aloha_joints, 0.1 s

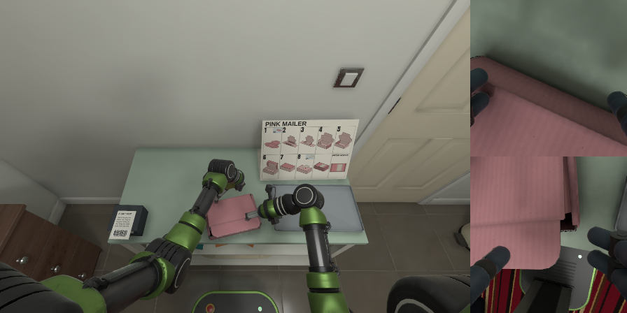R joints -1 -10 109 55 -95 83, 427 -89 167, 13 27 -96, 20 -95 -24, 69, tips 0 -44 146, 12 42 147, -12 43 147. L joints -21 16 69 18 -62 134, 565 31 75, -6 20 -98, 48 -86 -21, 107, tips 0 63 145, 12 -61 147, -12 -62 146. Torso joints 739. Base. Head 0 54. Camera 133 0 985, 57 0 -82, 0 -100 0
[-0.373, 0.285, 1.199, 0.310, -1.079, 2.337, 0.85, 0.000, 0.063, 0.145, 0.012, -0.061, 0.147, -0.012, -0.062, 0.146, -0.015, -0.183, 1.902, 0.960, -1.663, 1.451, 0.55, 0.000, -0.044, 0.146, 0.012, 0.042, 0.147, -0.012, 0.043, 0.147, 0.739, 0.000, 0.000, 0.000, -0.001, 0.949]

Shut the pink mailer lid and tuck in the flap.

[-0.369, 0.268, 1.204, 0.334, -1.043, 2.324, 0.74, 0.000, 0.062, 0.145, 0.012, -0.062, 0.147, -0.012, -0.037, 0.149, -0.005, -0.201, 1.805, 0.954, -1.604, 1.351, 0.55, 0.000, -0.044, 0.146, 0.012, 0.043, 0.147, -0.012, 0.043, 0.147, 0.738, 0.000, 0.000, 0.000, -0.001, 0.949]
